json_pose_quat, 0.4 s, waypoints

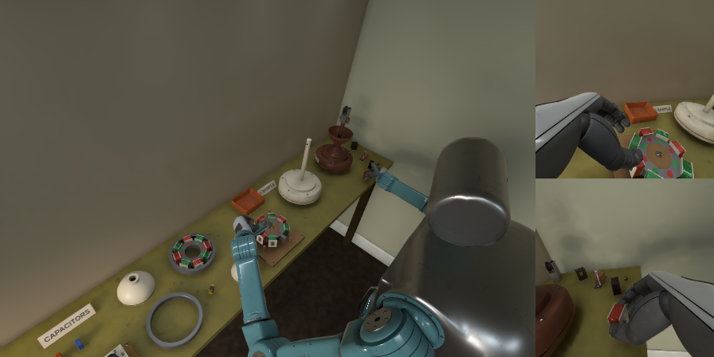R 485 -670 795, 75 -17 -64, -22 -98 0, 27, tips 15 26 124, 21 67 125, 4 68 125. L 577 46 904, -1 -76 -65, -100 -1 3, 40, tips 15 -19 124, 21 -74 125, 4 -74 125. Base. Camera 123 573 1733, 47 -59 -65, -73 -68 8
{"right": {"position": [0.485, -0.670, 0.795], "rotation": [0.046, 0.901, -0.099, 0.419], "gripper": 0.027, "thumb": [0.015, 0.026, 0.124], "index": [0.021, 0.067, 0.125], "middle": [0.004, 0.068, 0.125]}, "left": {"position": [0.577, 0.046, 0.904], "rotation": [0.305, 0.647, -0.636, 0.290], "gripper": 0.040, "thumb": [0.015, -0.019, 0.124], "index": [0.021, -0.074, 0.125], "middle": [0.004, -0.074, 0.125]}, "base": [0.000, 0.000, 0.000]}

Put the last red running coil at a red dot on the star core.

{"right": {"position": [0.482, -0.661, 0.828], "rotation": [0.047, 0.903, -0.095, 0.415], "gripper": 0.011, "thumb": [0.017, 0.049, 0.117], "index": [0.021, 0.051, 0.120], "middle": [0.004, 0.060, 0.122]}, "base": [0.000, 0.000, -0.001]}
